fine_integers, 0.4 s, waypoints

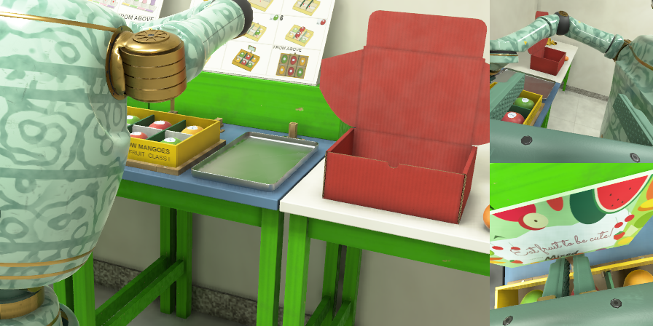R 677 -43 910, 69 -8 -72, -13 -99 -1, 7. L 346 196 1117, 2 -100 -7, -100 -2 0, 110. Base. Camera -939 -695 1334, 91 25 -34, 28 -96 4
67732,-4323,90979,28680,-1868,11665,696,34626,19554,111694,12708,-12529,11874,11000,0,0,0

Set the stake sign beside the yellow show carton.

67759,-4277,89984,28680,-1863,11670,0,34630,19536,111695,12706,-12535,11876,11000,-13,-11,0
